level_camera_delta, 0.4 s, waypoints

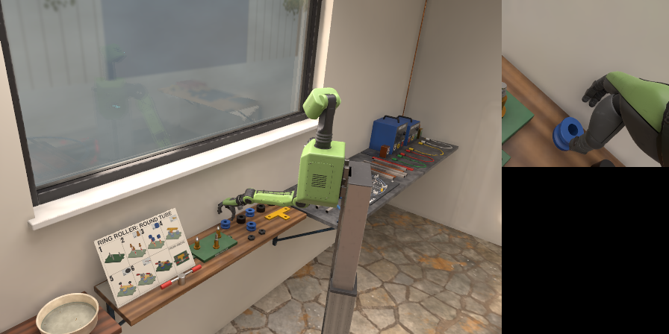R -88 1158 1967, -17 97 17, -84 -24 49, 68, tips 15 6 124, 24 88 125, 6 88 125, -10 40 66. Base. Camera 1243, 2 40 92, 100 -5 0

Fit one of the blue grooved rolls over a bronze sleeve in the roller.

R502510510500501500499t500500500i500500500m500500500r500500499 B500500499
